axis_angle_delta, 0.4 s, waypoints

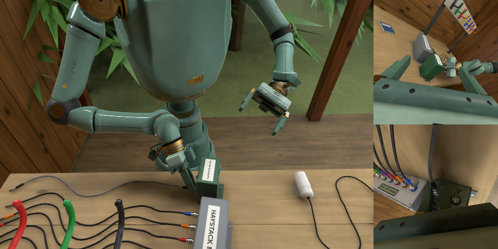R 416 -173 50, 66 7 -75, -66 53 -54, 14. L 395 74 193, 45 -89 -12, -79 -45 41, 110. Base. Camera 792 -362 694, -66 32 -68, 48 88 -5

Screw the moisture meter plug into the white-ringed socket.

right position: 0.1 -0.3 -0.2; rotation: 0.63 0.77 -0.02 40.3; gripper: 0.0
left position: 0.0 0.0 0.1
base: 0.0 0.0 0.0
